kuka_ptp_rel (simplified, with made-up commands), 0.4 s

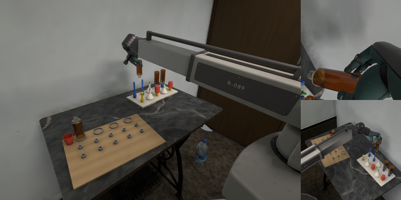R joints -17 95 255 -44 -59 -1, 889 119 234, 17 -68 -72, 97 24 1, 31, tips 16 22 122, 24 68 123, 6 68 122, -8 29 64, -17 31 57. Torso joints 561. Base. Camera -5 488 499, 78 -40 -48, -45 -89 1

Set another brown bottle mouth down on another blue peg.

PTP_REL {A1 0.17, A2 0.02, A3 -4.5, A4 0.10, A5 0.10, A6 -0.16}
GRIP(16.5)
